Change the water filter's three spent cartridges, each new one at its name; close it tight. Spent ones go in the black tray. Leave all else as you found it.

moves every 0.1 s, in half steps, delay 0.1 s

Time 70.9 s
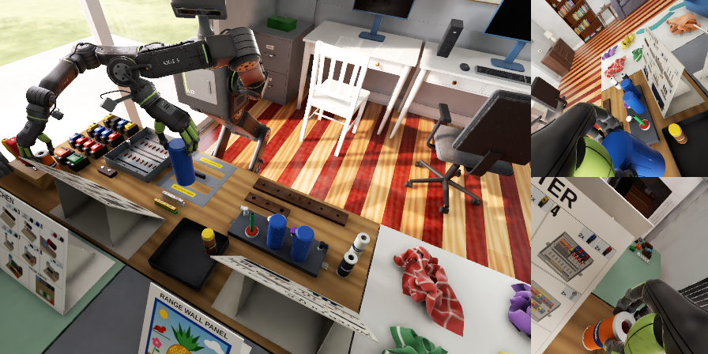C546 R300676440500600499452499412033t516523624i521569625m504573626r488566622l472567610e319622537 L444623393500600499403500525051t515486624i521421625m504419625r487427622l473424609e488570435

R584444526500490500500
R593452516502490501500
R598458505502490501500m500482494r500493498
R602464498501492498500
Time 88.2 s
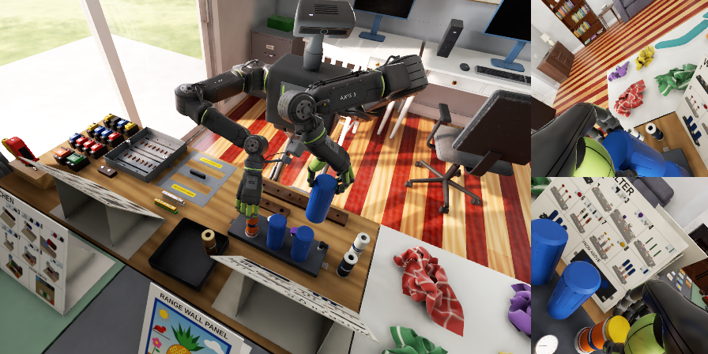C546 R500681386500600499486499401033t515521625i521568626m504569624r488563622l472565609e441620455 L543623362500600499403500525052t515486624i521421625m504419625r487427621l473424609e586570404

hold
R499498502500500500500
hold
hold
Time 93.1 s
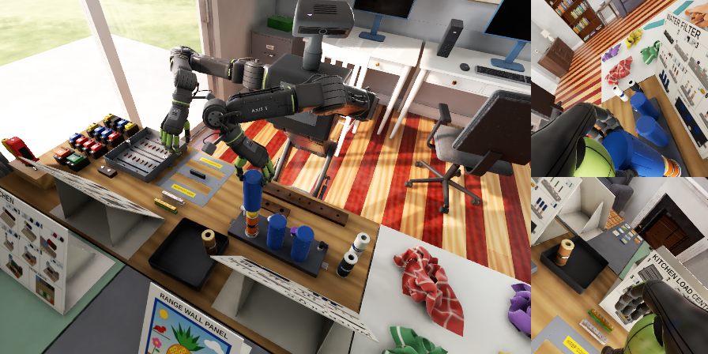C546 R434655436500600500467500406053t515514624i521581626m504581625r488581622l472583609e420619531 L497644385500600500403500525051t516486624i520421625m503419625r487427621l473424609e546587411

L506570493e499556465
L505586497e502572461
L504592501e499582465
L503590503e497584472
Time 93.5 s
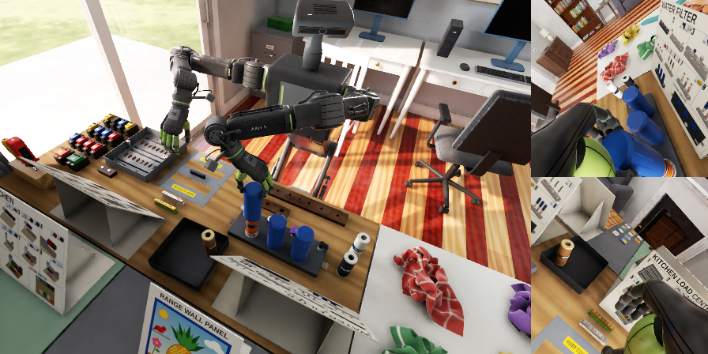C546 R433655436500600500467500406053t515514624i521581626m504581625r488581622l472583609e420619531 L498658384500600500403500525051t516486624i520421625m503419625r487427621l473424609e547598404

L504578501e497576481
L504564501e495566488
L504544501e495546495
L504526501500500500500e496528499
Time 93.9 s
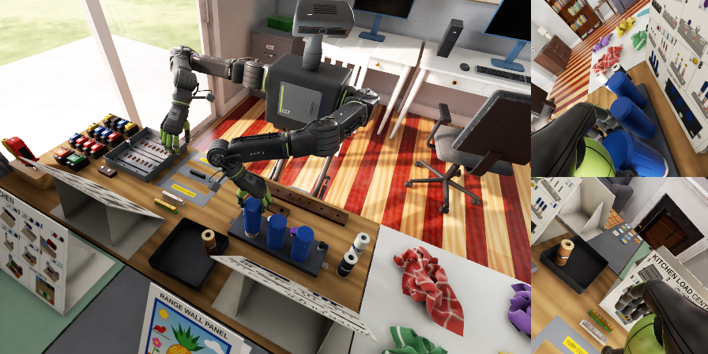C546 R433655436500600500467500406053t515514624i521581626m504581625r488581622l472583609e420619531 L498676384500600500403500525051t516486624i520421625m503419625r487427621l473424609e547614399

L502516501e498518501
L501514502500508500500e496514501
L501508502500550500500e518508486
L504502499500594500500e541502469
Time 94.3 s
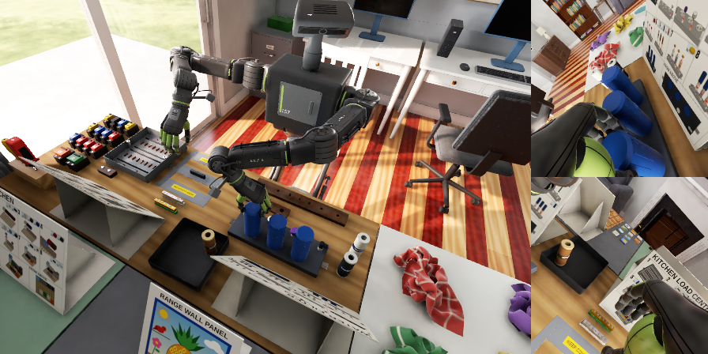C546 R433655436500600500467500406053t515514624i521581626m504581625r488581622l472583609e420619531 L497681384500600500404500527051t515487624i520422625m503420625r487427621l473424609e547619399

L504502499500614500500
L504502499498618501500t501460489i499520496m502513497r501502499
L506502502498618499500
L508502500500618500500e585470467
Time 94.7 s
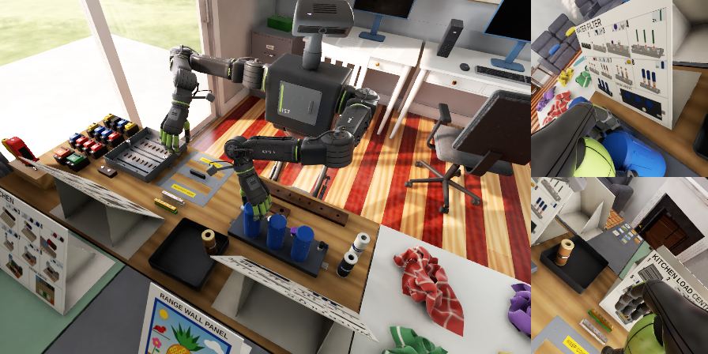C546 R433655436500600500467500406053t515514624i521581626m504581625r488581622l472583609e420619531 L497681385499600500451500587051t515488624i520422625m503420625r487428621l473424609e558616391

L508500500501620498500e595472469
L510500501498618499500e598486474
L511500499498618499500e601496479
L511500499498616499500t498459489m502512498r500503500e595500486
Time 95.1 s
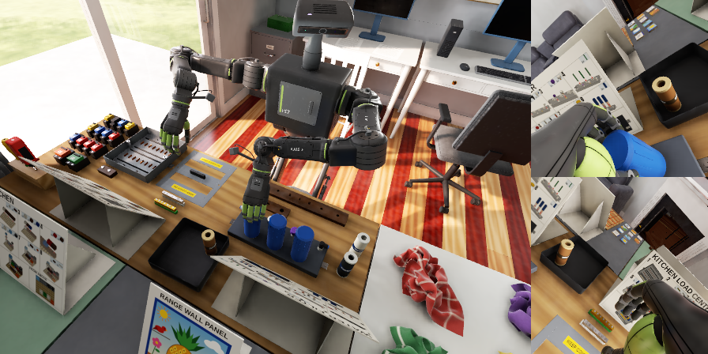C546 R433655436500600500467500406053t515514624i521581626m504581625r488581622l472583609e420619531 L497681386500600501537500593051t517487625i521422625m504420625r488428621l473424609e578612385

L511500497498600499500e572494494
L512500495500582500500
L510500494500572500500
L508500494500568500500t497461488i499522495m501514496r501502499
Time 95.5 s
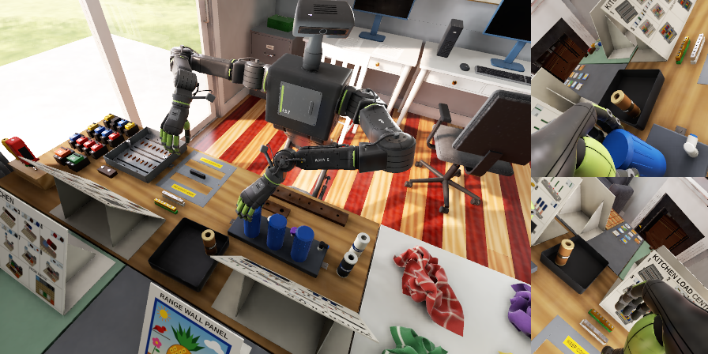C546 R434655436500600500467500406053t515514624i521581626m504581625r488581622l472583609e420619531 L497681387501600501591499542051t517486625i521421625m505419626r487427621l473424609e593611383

L508500494499564502500
L508498494499562502500
L508498492498564501500
L506498491498570499500
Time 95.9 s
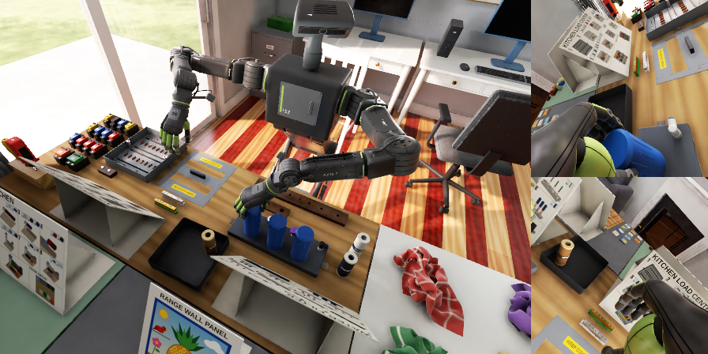C546 R434655436500600500467500406053t515514624i521581626m504581625r488581622l472583609e420619531 L498681387500600500600500494051t516486624i522421625m505418625r488426621l473424609e596614383

L506498491500576500500
L506498493500584500500t498463489i498523495r500504499
L504498493500598500500
L504496493500610500500e395518516
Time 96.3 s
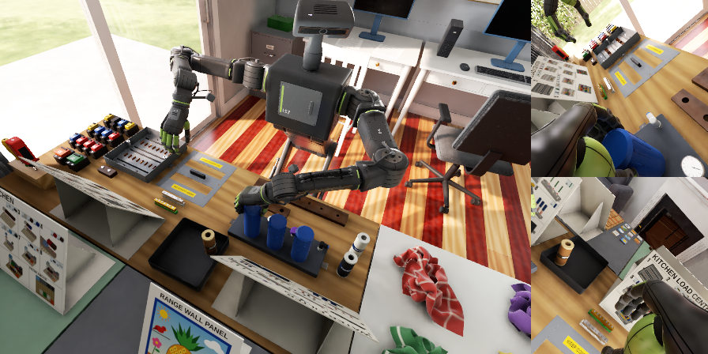C546 R434655436500600500467500406053t515514624i521581626m504581625r488581622l472583609e420619531 L499681387501600500581499441051t515485624i522420625m505418625r488425621l473424609e590625383

L503494495499616502500e379504526
L501494496499618502500
L501492498500620500500
L500490500498612499500
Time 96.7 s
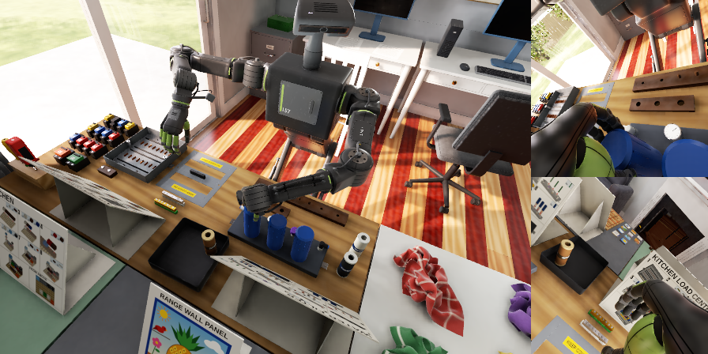C546 R433655436500600500467500406053t515514624i521581626m504581625r488581622l472583609e420618531 L499682386500600500509500400051t514485624i522420625m505418625r487425621l473424609e566628388

L499488502500568500500t502463489i497523495r501505499
L501488504500526500500
hold
hold
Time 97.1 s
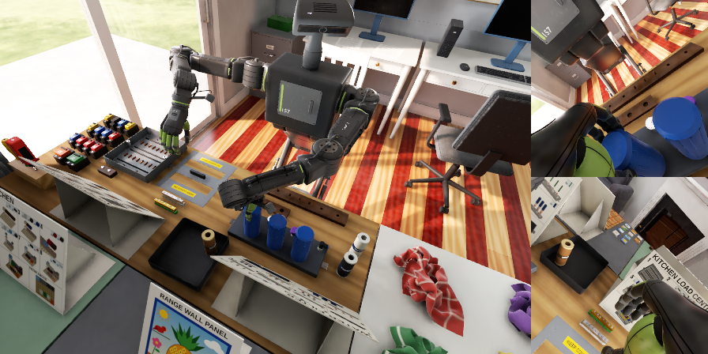C546 R433656436500600500467500406053t515514624i521581626m504581625r488581622l472583609e420618532 L499681385500600500457500410051t514485624i521421625m505418625r487425621l473424609e551627395

L501494504500498500500t501471494i499517497m501511498r501503500
L501496504500496500500t500490499i499506500m500504500r500501500
L501498504499496502500t500501500i500499500m500499500r500499500l500499500
L501498502499496502500t500503500i499497500m500497500r500497500l500496500
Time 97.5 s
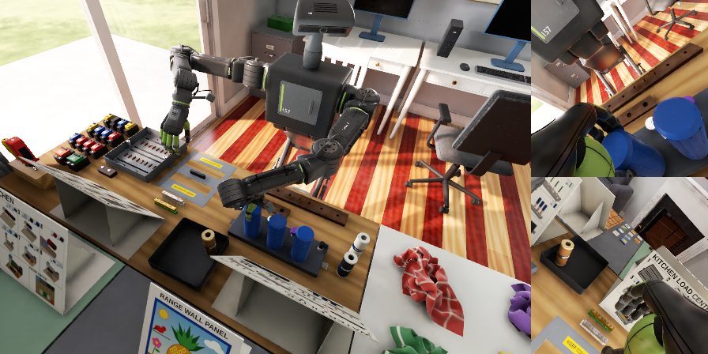C546 R434655436500600500467500406053t515514624i521581626m504581625r488581622l472583609e420618532 L499681385501600500458500409052t514486625i521420625m505418626r488426621l473424609e551627395

L501498502502496501500t500504500i499495500m500494500r500494500l500494500
L501498502502488501500t500510499i499490500m500490500r500488500l500488500
L503498503500448500500t500508499i500492500m500495500l500490500
L506500502498406499500t500503500i500498500m500501500r500493500e593512452
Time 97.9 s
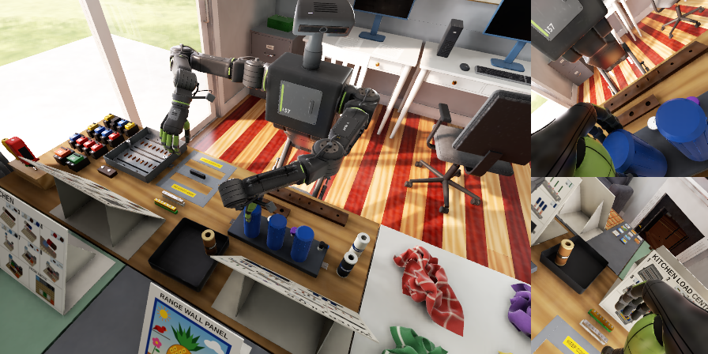C546 R433655436500600500467500406053t515514624i521581626m504581625r488581622l472583609e420618532 L498681386500600500463500407064t515492624i520414625m505412626r487419621l472417610e552628395

L506498500500386500500
L506498502501382502500t500497501
L503496503501384502500e622502470
L501496504499388502500
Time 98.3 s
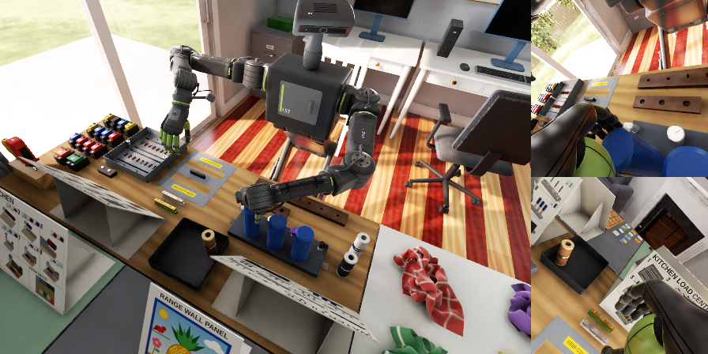C546 R434655436500600500467500406053t515514624i521581626m504581625r488581622l472583609e420618532 L499682386501600499539499408068t515495624i521412625m505413626r487412621l472411609e575631385

L501498504499402502500e586472489
L501498502501414502500
L500498500501420502500e542458497
L499498502501426502500
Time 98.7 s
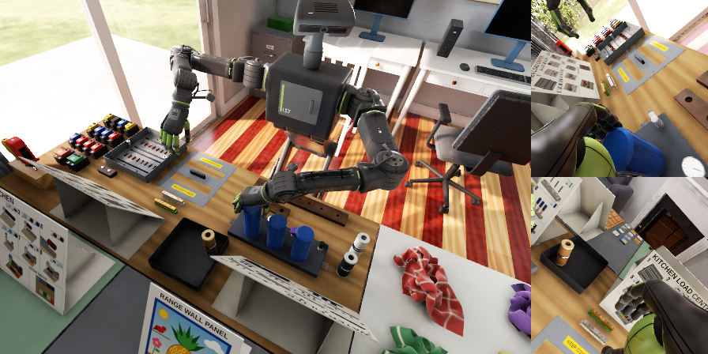C546 R434655436500600500467500406053t515514624i521581626m504581625r488581622l472583609e420618532 L498681387501600499591499459066t515494625i521412625m505413626r487412621l472411609e594625383

L501496502499432502500
L501498502500434500500e502486501
L501498502502432501500
L500500500499426502500
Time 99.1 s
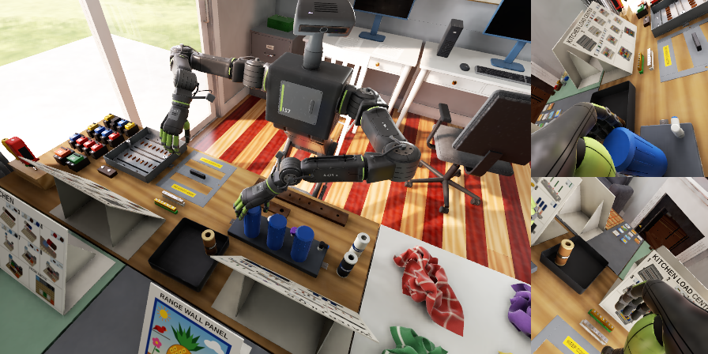C546 R433655436500600500467500406053t515514624i521581626m504581625r488581622l472583609e420618532 L498681387501600500599499511066t515494625i521412625m505413626r487412621l472411609e597618383

L499498498499422502500
L498498499500414500500
L500498500501400498500
L500498500500388500500
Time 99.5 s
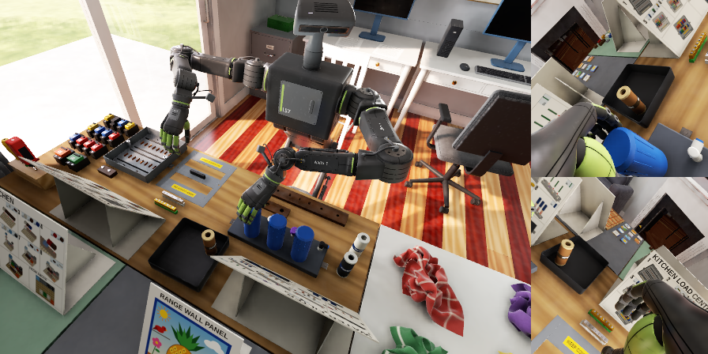C546 R434655436500600500467500406053t515514624i521581626m504581625r488581622l472583609e420618532 L498682387500600500576500565066t515494625i521412625m505413626r487412621l472411609e591619383

L501498498500382500500e393510521
L501498498499382498500
Re501500498 L502498499501384498500e398496535
L504500501501384498500e404458543
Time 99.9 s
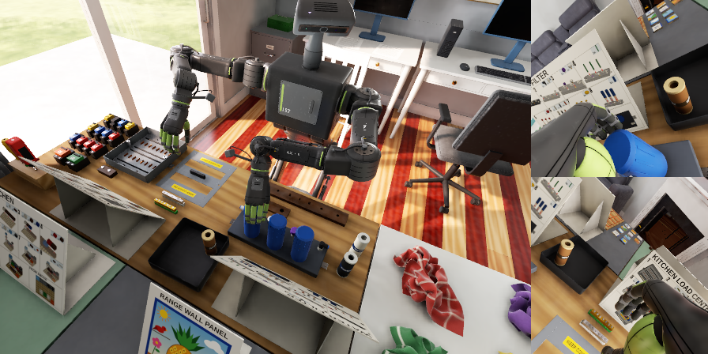C546 R433655436500600500467500406053t515514624i521581626m504581625r488581622l472583609e420618532 L497681386499600500500500600066t515494625i521412625m505413626r487412621l472411609e570622386

L504496499501382498500e409454548
L502494499500382500500e429504541
L504496499500384500500e441530536
L506500500502406499500e454516531
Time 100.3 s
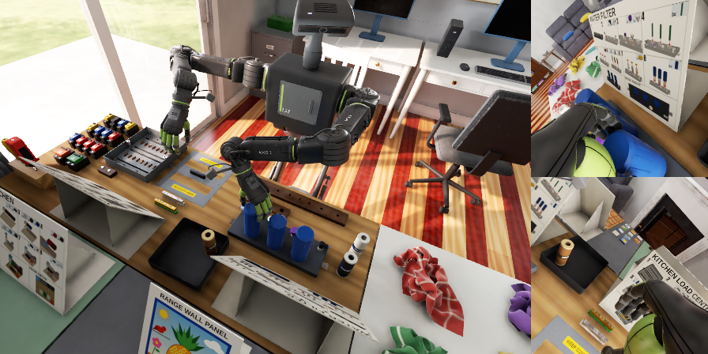C546 R433655436500600500467500406053t515514624i521581626m504581625r488581622l472583609e420618531 L497681385499600499423500564066t515494625i521412625m505413626r487412621l472411609e552618395

L504498501502452501500
L504498501500488500500
hold
hold
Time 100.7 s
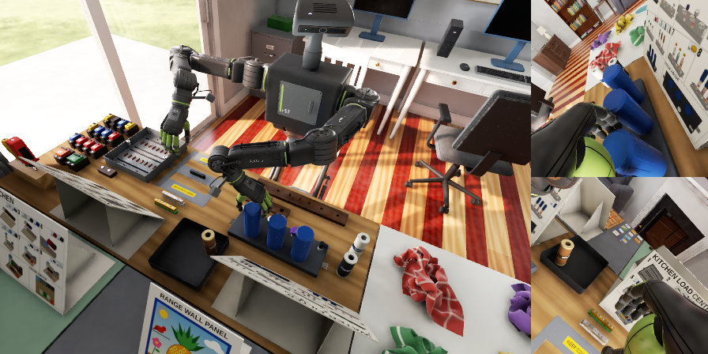C546 R434655436500600500467500406053t515514624i521581626m504581625r488581622l472583609e420618531 L498681385500600500403500525066t515494625i521412625m505413626r487412621l472411609e547620398

hold
hold
L502500501
hold
hold
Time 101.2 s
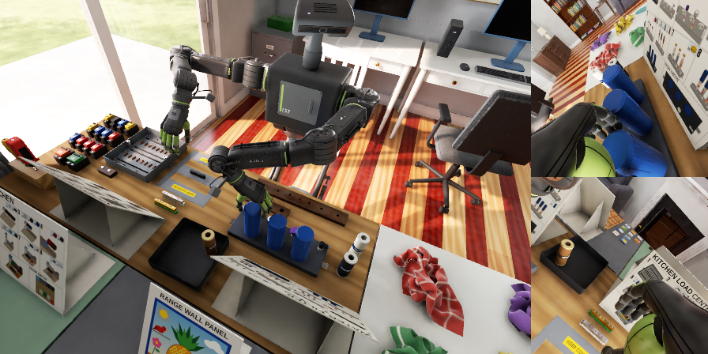C546 R433655436500600500467500406053t515514624i521581626m504581625r488581622l472583609e420618531 L498682385500600500403500525066t515494625i521412625m505413626r487412621l472411609e547620398

hold
Lt500492500i500505500m499505500r500505500l500503500
Ll500503500
Lt500498500m500505500r500505500
Lt500503500i501505500m500504500r500504500l499499499
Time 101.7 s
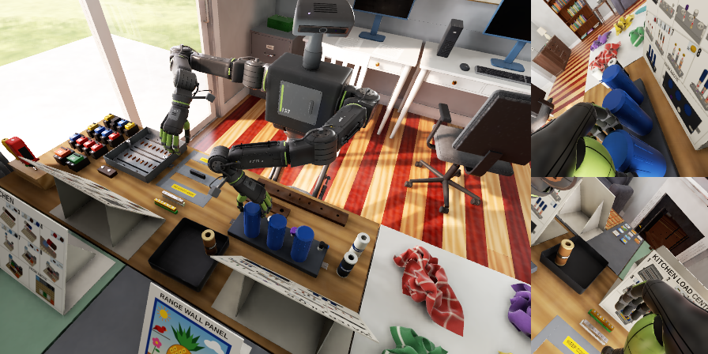C546 R433655436500600500467500406053t515514624i521581626m504581625r488581622l472583609e420618531 L497682385500600500403500525057t515489625i520417625m504417626r487417621l473416611e547620398

Lt501494499i500503500m500502499r500505500l499503498
Lt502479497i500510499m500505498
Lt503465492i499516498m500508498
Lt502469493i500515498m500509498
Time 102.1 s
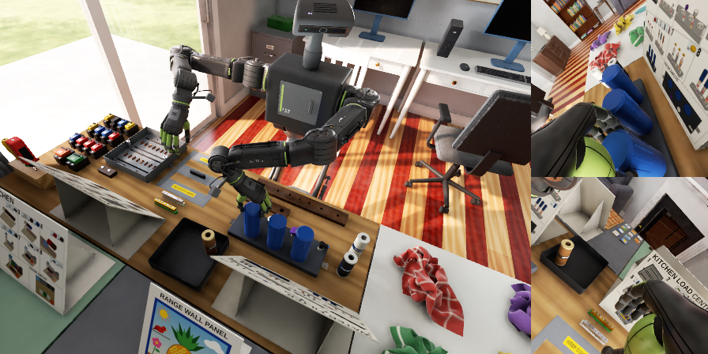C546 R433655436500600500467500406053t515514624i521581626m504581625r488581622l472583609e420618531 L497682385500600500403500526053t515487624i521420625m504419625r487422621l473420609e547620398

L504496501500522500500t501473495m500511499r500504500l500503500
L503496503500568500500t501481497i500512499m501509499l500504500e528494480
L501496502499604502500t499486498i500508499m501507499e545474470
L501496502499616502500t498490499i500506499m501505499e556454469
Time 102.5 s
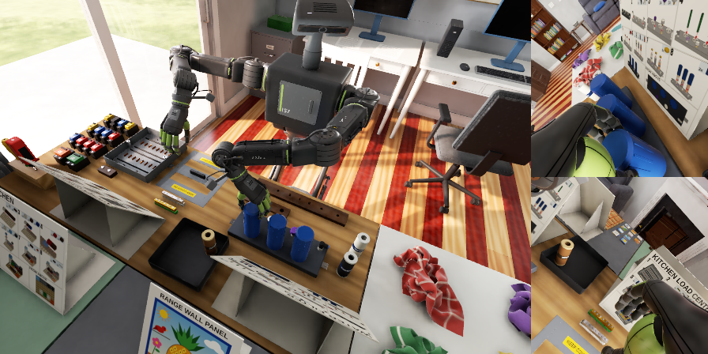C546 R433655436500600500467500406053t515514624i521581626m504581625r488581622l472583609e420618532 L497682385500600500417500556052t516486624i521420626m504419626r487425622l472423609e549619397

L503496505500618500500t498493499i500504499m500504499
L503496505500618500500t498494500i500503500
L503496503499616502500t497495500i499502500m500503500
L505496503499616502500i499503500m500504500
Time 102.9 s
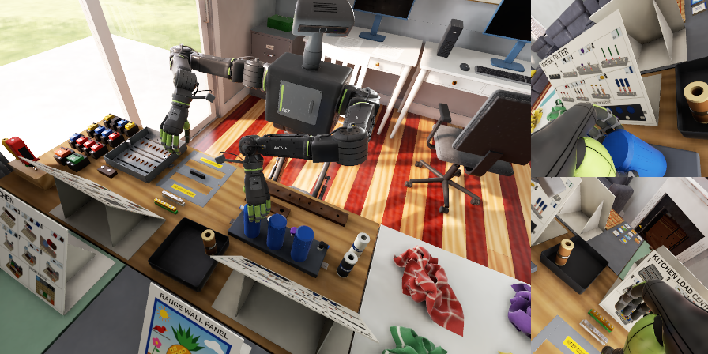C546 R433655436500600500467500406053t515514624i521581626m504581625r488581622l472583609e420618532 L497682386500600500492500600054t516488625i521420625m504419625r487425622l472424609e563611389

L505496503500618500500t497492499i500504500e597486476
L505498503500618500500t497490499i500505500m500505499
L506498502499608502500e584496489
L506496500499588502500t497492499
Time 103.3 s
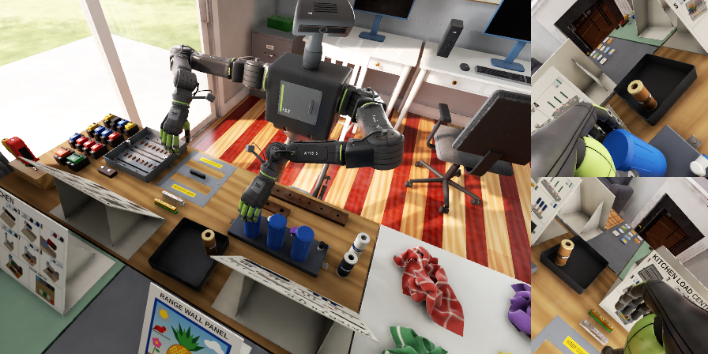C546 R434655436500600500467500406053t515514624i521581626m504581625r488581622l472583609e420618532 L497682387501600500572499569053t516487625i521419626m504419626r487425622l472424609e584609384

L506496500499574502500t497494499m501505499r500501500
L506498500502568501500
L505496497502564501500
L505496497499560502500m500506499
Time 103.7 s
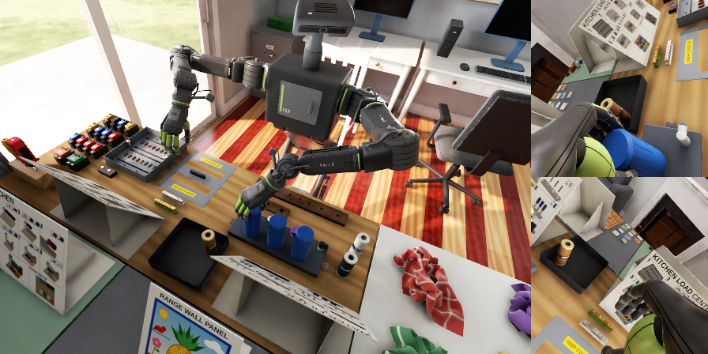C546 R433655436500600500467500406053t515514624i521581626m504581625r488581622l472583609e420618532 L498682387501600500598499520053t515487624i521419626m504418626r487425622l472424609e594608384

L505496497499558502500
L505496497502560501500e504568493
L505496497502568501500
L505498495502578501500
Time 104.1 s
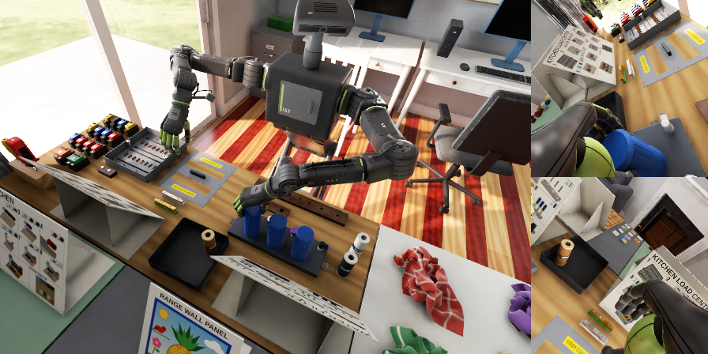C546 R433655436500600500467500406053t515514624i521581626m504581625r488581622l472583609e420618532 L498682387500600500596500474053t515487624i521420626m504419626r487425622l472424609e595616383

L505498495500588500500
L505498495500600500500
L503498495501612498500
L503498497501618498500e376502531
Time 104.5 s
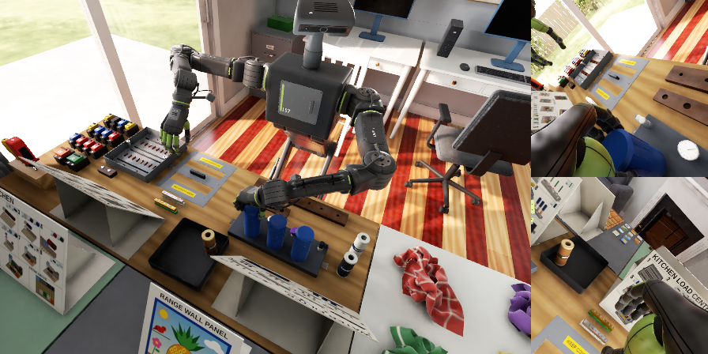C546 R434655436500600500467500406053t515514624i521581626m504581625r488581622l472583609e420618532 L499682387499600499556500417053t515487624i521419626m504418626r487425622l472424609e585627383

L503498497500618500500
L501498498500618500500
L501496498501602498500
L502496501501558498500
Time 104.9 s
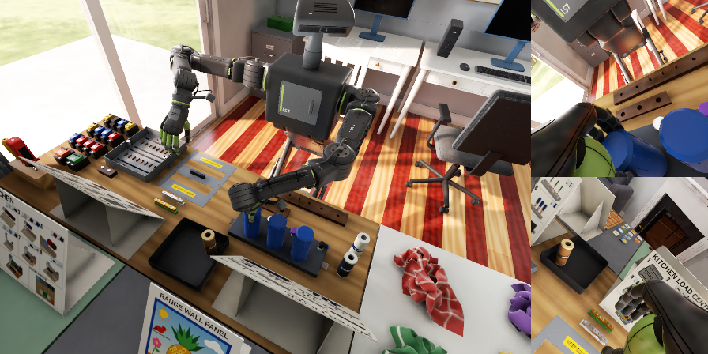C546 R433655436500600500467500406053t515514624i521581626m504581625r488581622l472583609e420618532 L499682386499600500472500404053t515488624i521420626m504419626r487426622l472424609e559628391

L501496502499518498500i500504499m500505499
hold
hold
L501496502500498500500t499496500i500503500m500503500
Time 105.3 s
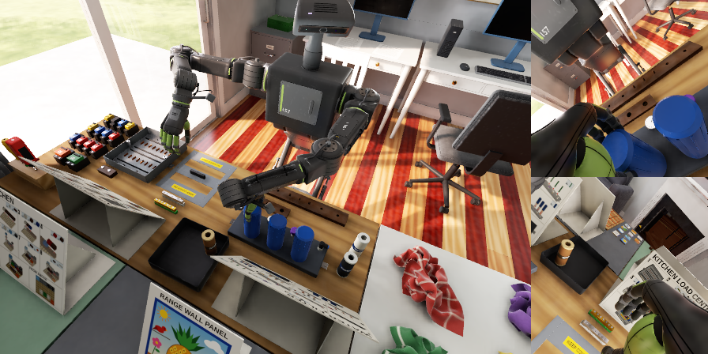C546 R434655436500600500467500406053t515514624i521581626m504581625r488581622l472583609e420618531 L499682386500600500457500410053t515488624i521420625m504419626r487426622l472424609e551627395

L499494502500496500500t500499500i500501500m500501500
L499494502500496500500t500501500i500498500m500498500r500498500l500498500
L501496502500488500500t500504500i500496500m500496500r500496500l500496500e503494497
L503498503500448500500t500507500i500493500m500494500r500491500l500491500
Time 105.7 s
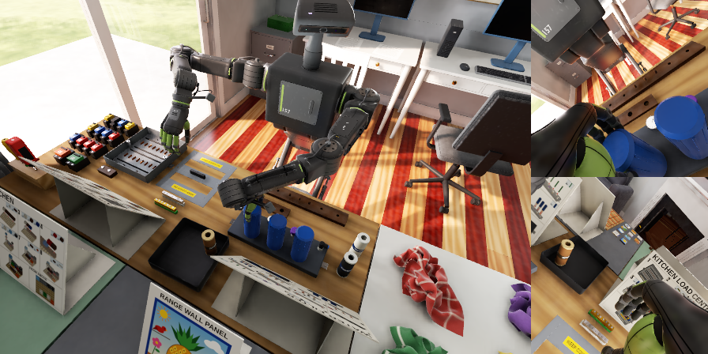C546 R434655436500600500467500406053t515514624i521581626m504581625r488581622l472583609e420618532 L498682386500600500460500409056t515489624i522418625m504417626r487425622l472423609e551627396

L503498503499406502500i499494500r500488500l501490500
L506498502499386502500t500503500i499497500e618510446
L506496502502382501500m500500499
L503498503502380501500t500499500l500500501e624492469
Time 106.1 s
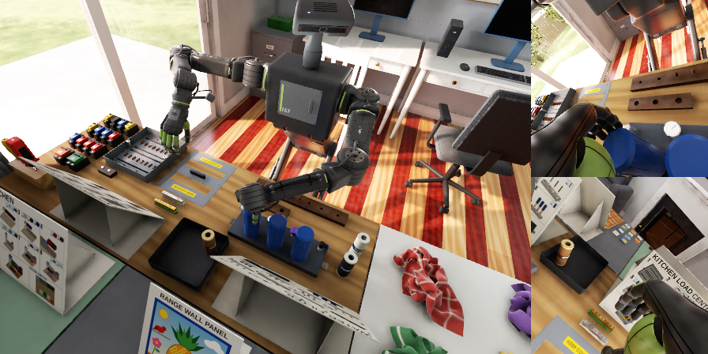C546 R434655436500600500467500406053t515514624i521581626m504581625r488581622l472583609e420618532 L498682386501600498527498404068t515495624i521412625m504412626r487413622l473412609e568628387

L501498504501384502500
L500496506501398502500l499499500e586466489
L499494504501412504500
L499498502501422504500e539448500
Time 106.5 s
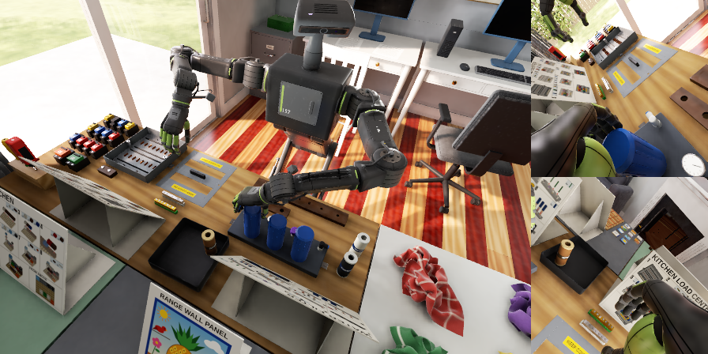C546 R434655436500600500467500406053t515514624i521581626m504581625r488581622l472583609e420618532 L498682387501600499588499453066t515494624i521413625m504413625r487412622l473412610e590624383

L501500502501430502500
L501496502499436502500l500497499
L501498502500440500500e499466504
L501498502502438501500e498506499
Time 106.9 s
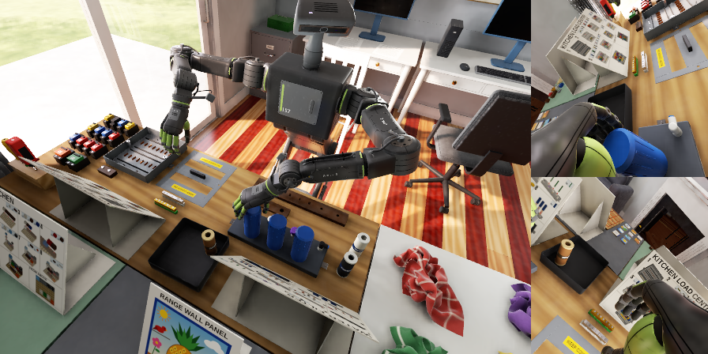C546 R433655436500600500467500406053t515514624i521581626m504581625r488581622l472583609e420618532 L498682387500600499600500503066t515494624i521413625m504413625r487412622l473413610e595612383

L502498501502430501500e490526497
L501498498500422500500
L498496499500414500500
L498498499500400500500
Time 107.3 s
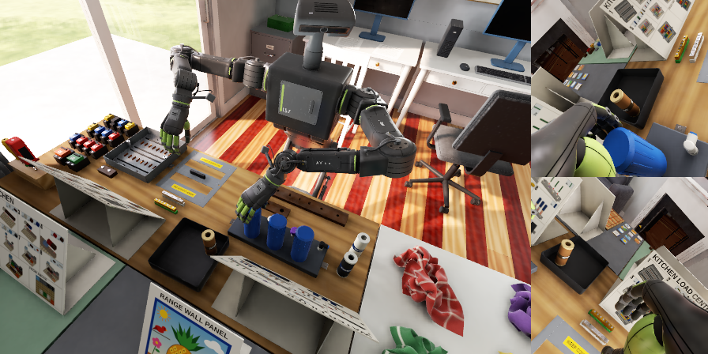C546 R434655436500600500467500406053t515514624i521581626m504581625r488581622l472583609e420618532 L498682387500600500584499554066t515494624i521413625m504413625r487412622l473412610e593614383

L498498499498388499500e406506512
L499498498498384499500
L501498498500382500500e400514525
L502500499501382498500
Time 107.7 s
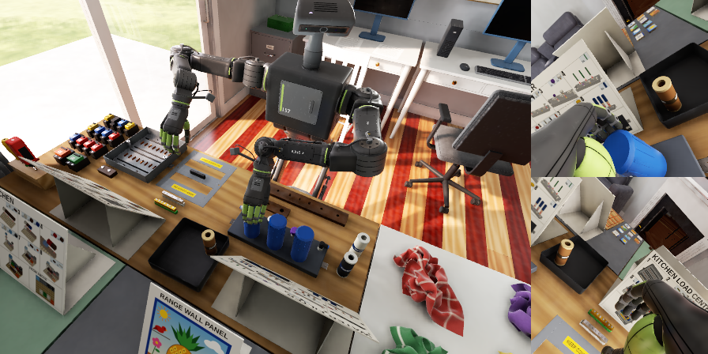C546 R433655436500600500467500406053t515514624i521581626m504581625r488581622l472583609e420618532 L497682386499600500505500600066t515494624i521413625m504413625r487412622l473412610e570617386

L504500499501382498500e402504540
L506500502501382498500e412486545
L504494499501384498500
L504496499502382499500e438524539
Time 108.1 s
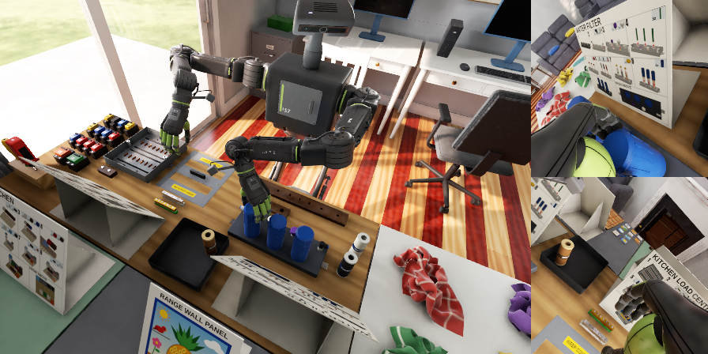C546 R433655436500600500467500406053t515514624i521581626m504581625r488581622l472583609e420618532 L497682385499600499433500575066t515494624i521413625m504413625r487412622l473412610e556617392

L506500500502398501500e452514533
L504498501500444500500
hold
L504498501500498500500
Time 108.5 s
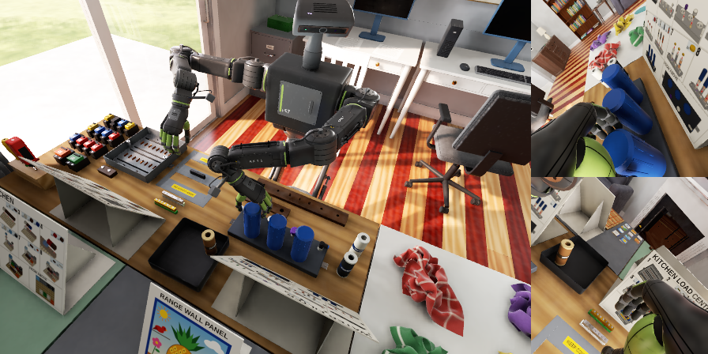C546 R433655436500600500467500406053t515514624i521581626m504581625r488581622l472583609e420618531 L497682385500600500403500525066t515494624i521413625m504413625r487412622l473412610e547620398

hold
hold
Lt500495500i500505500m500505500r500505500l499502500
Ll499502500
Li500505500m500505500r500505500l499501499
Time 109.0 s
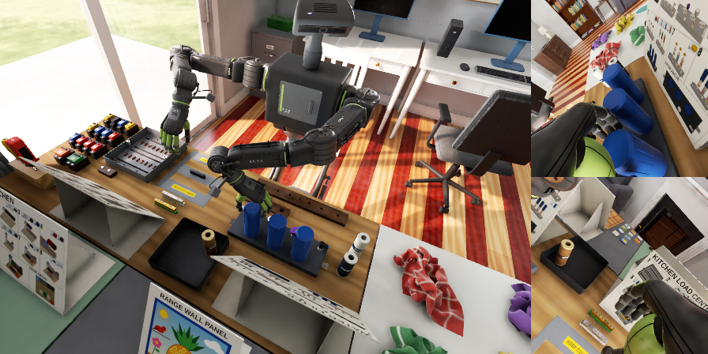C546 R434655436500600500467500406053t515514624i521581626m504581625r488581622l472583609e420618531 L497682385500600500403500525065t515493624i521413625m504414625r487413622l473413610e546620399

Lt500496500i500505500m500504500r500504500
Lt500498500i500501500m500501500r500505500l499503498
Lt501484498i500508499m500504499
Lt502471495i500514498m500507499
